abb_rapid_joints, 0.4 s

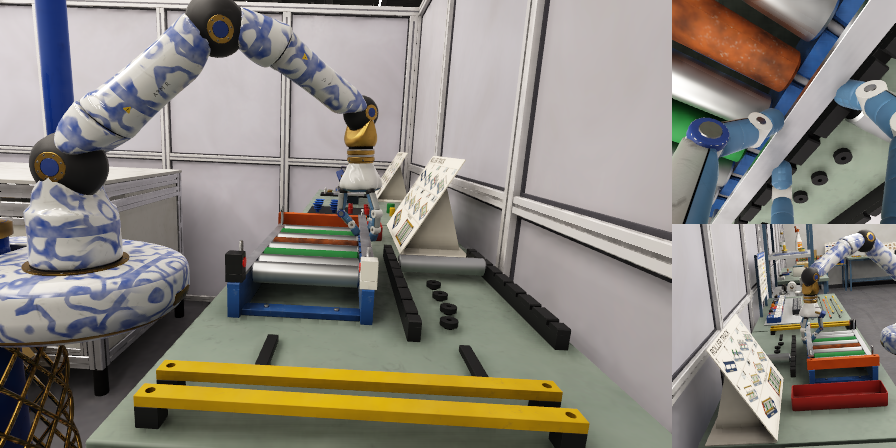R joints -4 40 31 83 -24 60 39, 561 213 104, 6 0 -100, 100 1 6, 55, tips 0 -9 145, 43 23 147, -43 23 147. Torso joints 535. Base. Camera 535 -666 286, -3 98 -19, 100 4 4
MoveAbsJ [-3.8,40.3,30.6,82.5,-23.9,60.5,38.8], vmax, fine, tool0;
g_MoveTo 55.2;
Set_thumb [0.0,-8.6,145.3];
Set_index [43.3,23.2,147.0];
Set_middle [-43.4,22.7,146.9];
Set_torso [535.1];
Set_base [0.0,0.0,0.0];

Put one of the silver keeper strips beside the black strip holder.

MoveAbsJ [-3.7,40.4,30.7,82.5,-24.0,60.5,39.0], vmax, fine, tool0;
g_MoveTo 40.5;
Set_thumb [0.0,-2.4,142.9];
Set_index [40.1,17.6,146.5];
Set_middle [-39.7,16.3,146.3];
Set_torso [541.0];
